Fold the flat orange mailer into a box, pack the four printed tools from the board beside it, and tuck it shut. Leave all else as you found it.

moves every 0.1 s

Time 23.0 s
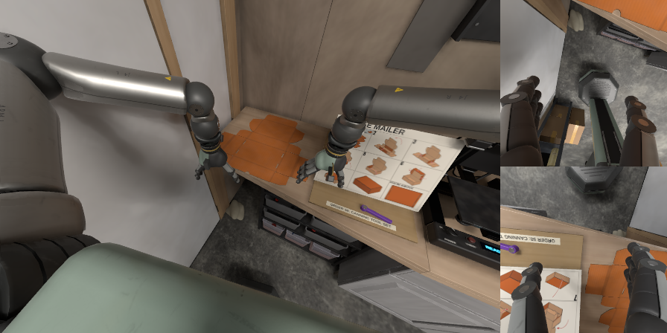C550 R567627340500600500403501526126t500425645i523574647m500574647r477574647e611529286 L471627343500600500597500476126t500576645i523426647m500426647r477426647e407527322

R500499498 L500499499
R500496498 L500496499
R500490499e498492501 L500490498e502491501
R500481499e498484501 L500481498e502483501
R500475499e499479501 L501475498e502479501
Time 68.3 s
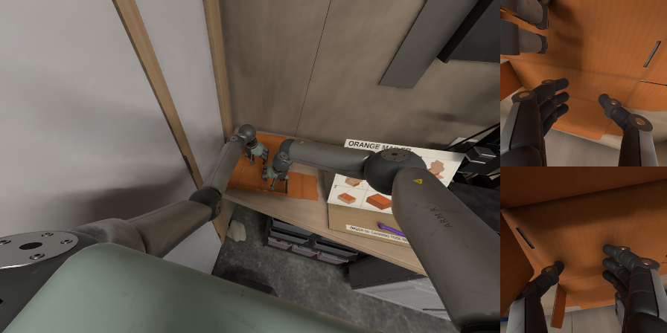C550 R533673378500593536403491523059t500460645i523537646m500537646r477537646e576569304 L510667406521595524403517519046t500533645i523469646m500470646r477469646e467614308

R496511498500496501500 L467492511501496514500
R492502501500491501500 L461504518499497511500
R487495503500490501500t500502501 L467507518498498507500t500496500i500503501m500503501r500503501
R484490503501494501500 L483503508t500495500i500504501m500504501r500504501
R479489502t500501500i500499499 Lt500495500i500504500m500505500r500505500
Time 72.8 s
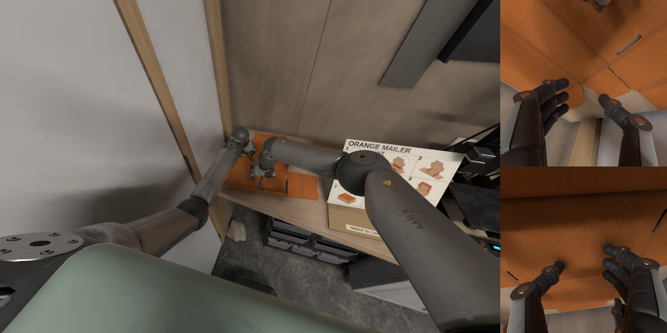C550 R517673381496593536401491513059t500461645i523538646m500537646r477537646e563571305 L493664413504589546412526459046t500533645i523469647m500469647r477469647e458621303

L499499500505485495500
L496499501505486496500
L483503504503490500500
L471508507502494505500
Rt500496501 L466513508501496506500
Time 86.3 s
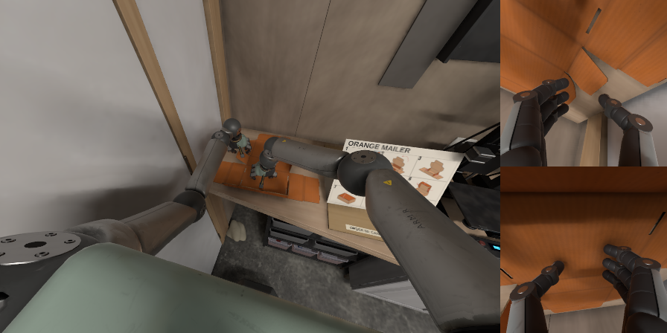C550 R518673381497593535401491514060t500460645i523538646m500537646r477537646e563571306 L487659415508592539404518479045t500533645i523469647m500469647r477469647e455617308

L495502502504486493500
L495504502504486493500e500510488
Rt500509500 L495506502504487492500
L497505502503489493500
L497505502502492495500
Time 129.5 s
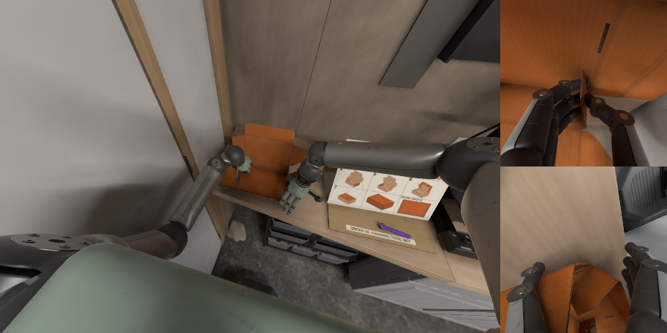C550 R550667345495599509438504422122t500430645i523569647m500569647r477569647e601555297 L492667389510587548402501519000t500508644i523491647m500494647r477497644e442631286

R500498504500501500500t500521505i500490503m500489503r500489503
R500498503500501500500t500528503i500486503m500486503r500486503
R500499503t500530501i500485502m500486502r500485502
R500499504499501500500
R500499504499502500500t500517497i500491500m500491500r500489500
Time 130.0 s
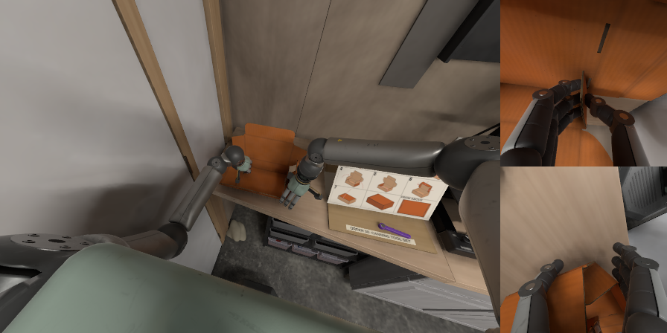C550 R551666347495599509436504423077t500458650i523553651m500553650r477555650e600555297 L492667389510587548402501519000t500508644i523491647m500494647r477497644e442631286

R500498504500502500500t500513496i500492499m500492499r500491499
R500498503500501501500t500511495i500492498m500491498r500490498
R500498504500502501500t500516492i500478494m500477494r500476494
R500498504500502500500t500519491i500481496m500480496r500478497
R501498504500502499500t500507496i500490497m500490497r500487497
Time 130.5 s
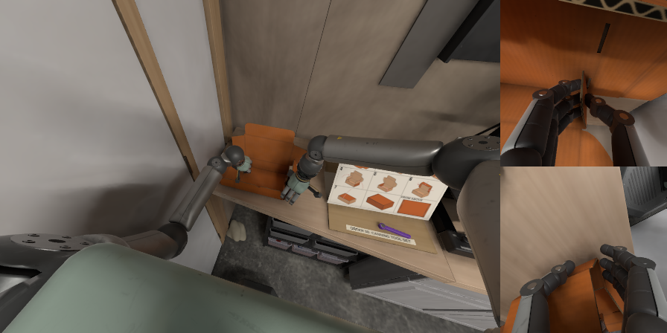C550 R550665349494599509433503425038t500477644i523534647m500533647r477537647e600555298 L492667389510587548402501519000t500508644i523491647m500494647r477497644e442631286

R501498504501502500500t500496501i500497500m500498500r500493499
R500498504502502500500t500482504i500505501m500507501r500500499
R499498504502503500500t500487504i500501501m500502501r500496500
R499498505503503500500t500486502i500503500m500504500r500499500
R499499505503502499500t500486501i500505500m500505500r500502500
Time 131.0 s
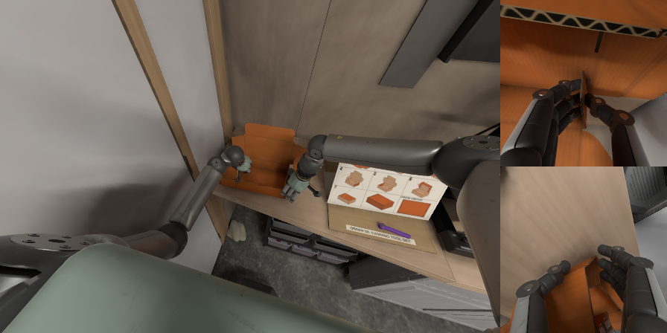C550 R551664350496599512430505428044t500469645i523530647m500530646r477533647e600555298 L492667389510587548402501519000t500508644i523491647m500494647r477497644e442631286

Rt500483500i500509500m500509500r500506500
R499499502501501500500t500481499i500511500m500511500r500510500
Rt500481498i500512500m500512500r500513499
Rt500485498r500512499
Rr500509499
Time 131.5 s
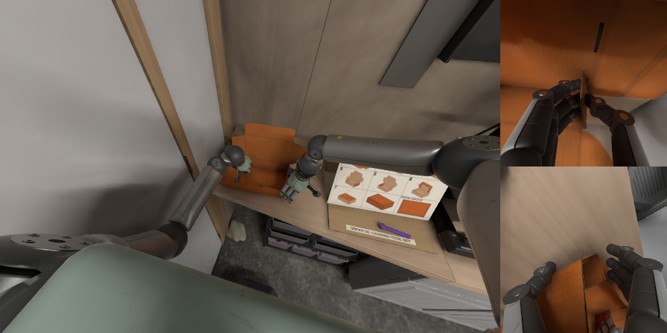C550 R551664351496599513429507429081t500445644i523544647m500544647r477548646e600555297 L492667389510587548402501519000t500508644i523491647m500494647r477497644e442631286

Rt500496499
Rt500499500r500502500
Rt500510501i500498500m500497500r500497501
Rt500518501i500494500m500494500r500492501
Rt500525501i500491500m500491500r500487501
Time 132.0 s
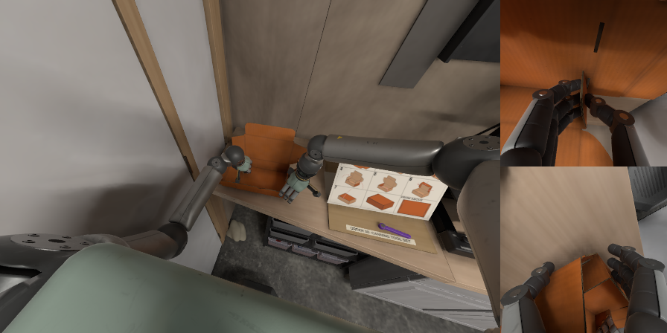C550 R551664351496599513429507430082t500445644i523545647m500545646r477552646e600555297 L492667389510587548402501519000t500508644i523491647m500494647r477497644e442631286

R500499500503501500500t500520500r500487500 L500515497
R501498501506501499500r500492500 L500517497
R501498501507499498500t500513498i500495499m500495499r500492499
R500499501508497498500t500507499i500498500m500498500r500495500
R499499500508496497500t500503500
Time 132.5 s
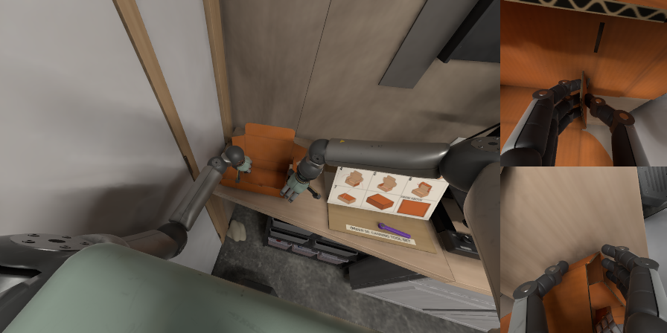C550 R551663352498597523431516430050t500468644i523535646m500535646r477543646e603555296 L492668390510587548402501519000t500508644i523491647m500494647r477497644e442631287

R499498500508495496500t500498500r500494500
R499498500508494496500t500496501r500493500
R499498500508494496500t500495501r500493500
R499499500506496497500r500493500
Rt500497500r500493500
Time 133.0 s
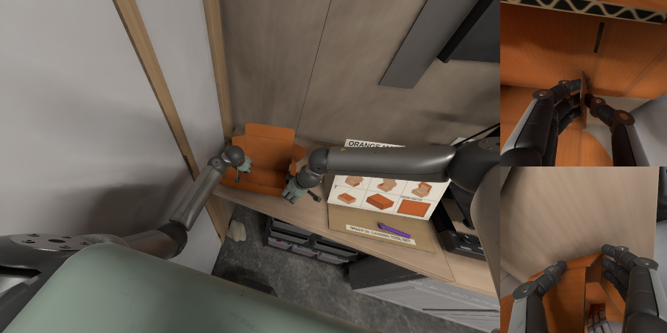C550 R551663352502593537439530427054t500464645i523536647m500536646r477539647e604554296 L492667390510587548402501519000t500508644i523491647m500494647r477497644e442631287

hold
Rt500498500r500494499
Rr500494499
Rr500494499
hold
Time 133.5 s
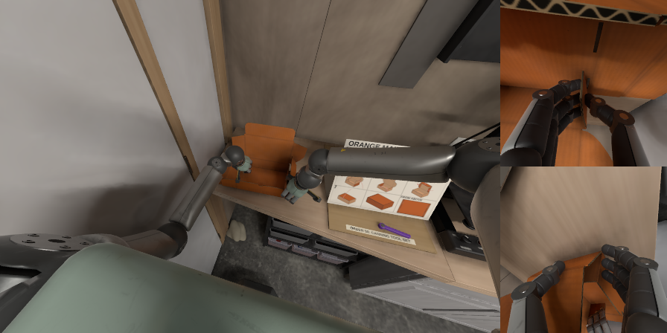C550 R551663352502593537439530427057t500461645i523536647m500536646r477536647e604554296 L492667390510587548402501519000t500508644i523490647m500494647r477497644e442631287

Rr500496500
Rt500505499i500498500m500498500r500497500
Rt500509498i500495499m500496499r500496499
Rt500514497i500493499m500494499r500493499
R499499500504497498500t500521495i500490498m500490498r500489498
R499499501508494496500t500521495i500491499m500490499r500488498e499496500
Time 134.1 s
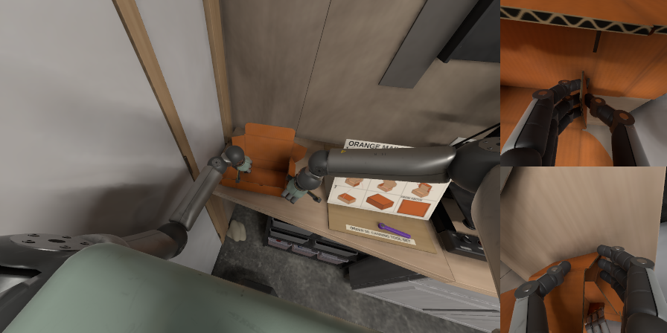C550 R551663352502591541442534426036t500474643i523527645m500528645r477532646e604554295 L492667390510587548402501519000t500508644i523490647m500494647r477497644e442631287

R498498501508491495500t500513497i500495499m500495499r500491498
R497498502507490493500t500508499i500494500m500494500r500488499
R497499502506489492500t500502500i500497500m500497500r500490499
R497498503505488492500t500496502i500501501m500499501r500495500
R497498503504487492500t500490503i500506501m500503501r500499500
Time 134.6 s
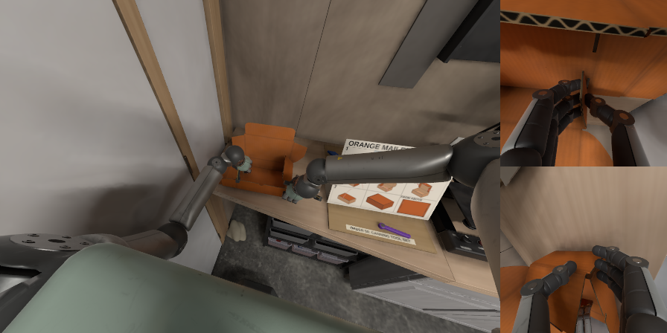C550 R550662353504586551464549421028t500480642i523523645m500525646r477527646e602552297 L492667390510587548402501519000t500508644i523490647m500494647r477497644e442631287

R497498503504487491500t500491503i500505501m500502501r500499500e496499502
R497499503503488491500t500490502m500502501r500500501
R496499503501489492500t500492502i500501501r500499501e498504502
R496499504501489493500r500499500
R496500503500489493500t500497501m500499500e499503501 L500517496
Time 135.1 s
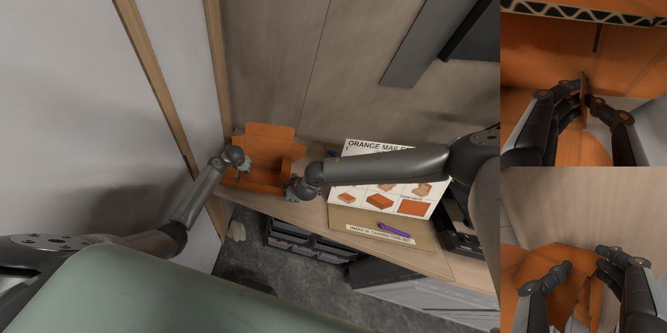C550 R549661354505583555490556417037t500473644i523527647m500527647r477528647e601552297 L492667390510587548402501519000t500508644i523490647m500494647r477497644e442631287

R494499504499487492500t500501500i500499500r500498499e497501502
R492500505497486492500t500505499i500497499m500497499r500496499e492496504
R493500504497490494500
R492502502498495498500
Rt500502500r500495499
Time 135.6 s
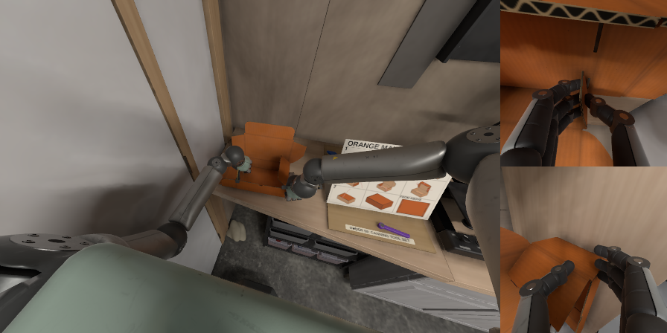C550 R549661355506584554507554416031t500477644i523524646m500525646r477528647e599551298 L492668390510587548402501519000t500508644i523490647m500494647r477497644e441631287

Rm500499500
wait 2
R492502499501502503500
R493502498503506505500t500499501i500501501m500501501r500496500
R494501497505509506500t500495501i500503501m500503501r500498500
R496501497505509506500t500494501m500504501r500499500
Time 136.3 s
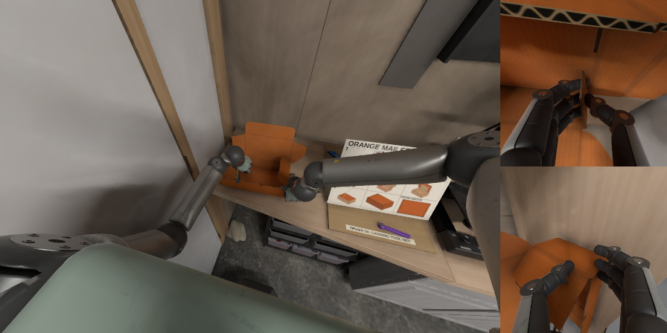C550 R548661354505582557497558418031t500476644i523525647m500525646r477528647e601553297 L492668390510587548402501519000t500508644i523490647m500494647r477497644e442631287

R497500499505504502500t500493501m500503500
R497499501504498498500t500495501m500501500r500498500
R496499502502493495500r500497500e498502500
R496499504500490493500t500499501i500498500m500498500r500499500e500504499
R495500504499490492500t500503499r500498499e498504501
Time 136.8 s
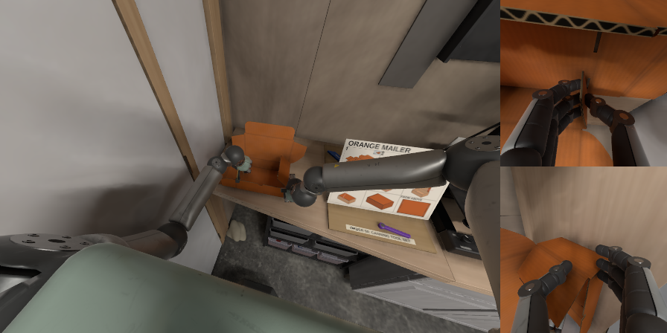C550 R548660354506578562502562421036t500473645i523527647m500527647r477528647e602554297 L492667390510587548402501519000t500508644i523490647m500494647r477497644e442631287

R494502504498490492500t500505499i500497499m500497499r500497499e493499504
R493504503496490494500i500497499r500496499
R493504502495490495500
Rm500499500
R495504500
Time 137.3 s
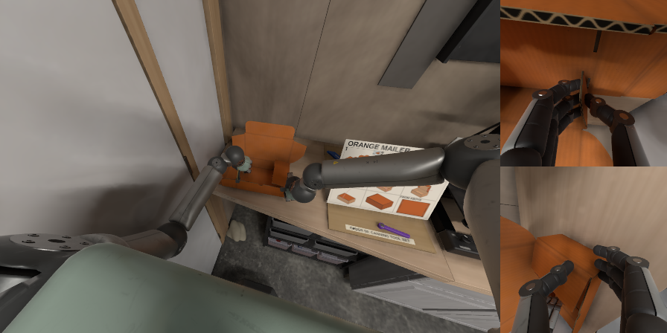C550 R547660356506580560512559420031t500476644i523523646m500524646r477530647e601554298 L492668390510587548402501519000t500508644i523490647m500494647r477497644e441631288

hold
hold
R493503501501490492500
R491502502503485487500e491503505
R490502502500482486500e494503504
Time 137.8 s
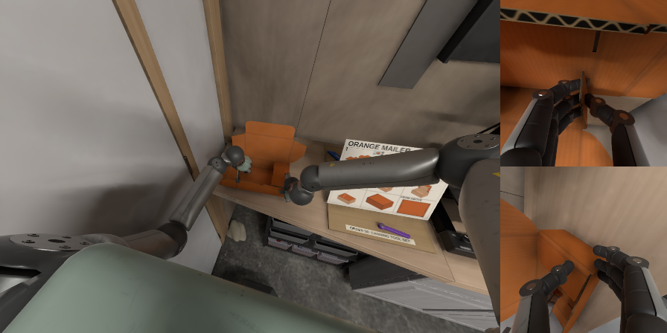C550 R546660356506577563527559424030t500476644i523523646m500524646r477529646e600555298 L492668390510587548402501519000t500508644i523490647m500494647r477497644e442631287

R494503504497483487500e492497505
R496503504494486490500e489493504
R497504505492490494500
R498504505492492496500
R498504506492492496500m500498500
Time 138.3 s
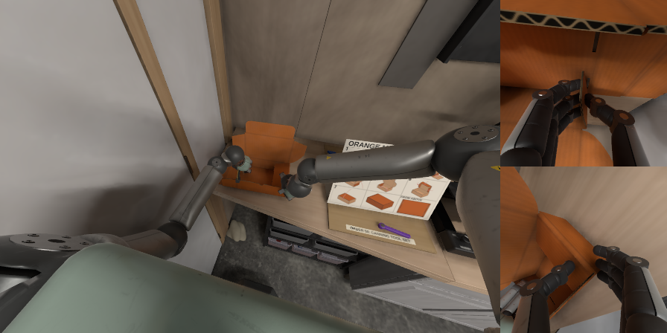C550 R544660357504583555550546427031t500477643i523523646m500526646r477528646e596551300 L492668390510587548402501519000t500508644i523490647m500494647r477497644e442631288

R498505506490493497500m500497500
R499506506489494499500
R499507507488495500500m500495499
R500507507488496500500r500497500
R500507506489498501500
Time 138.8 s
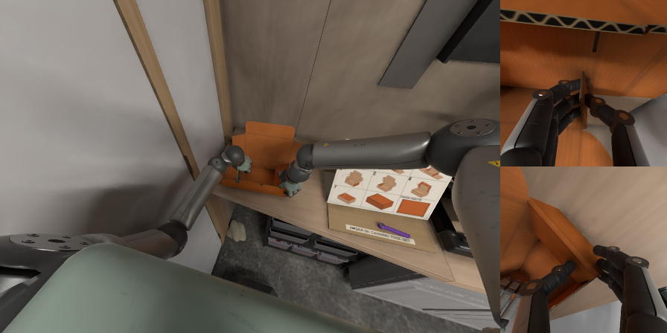C550 R543662359501593537559529425032t500478643i523523646m500528646r477528646e593549301 L492668391510587548402501519000t500508644i523490647m500494647r477497644e442631288

R501509505490500502500t500499501m500493499
R501509505490501503500
R501509505490501502500
R500508504494501501500t500501500
hold
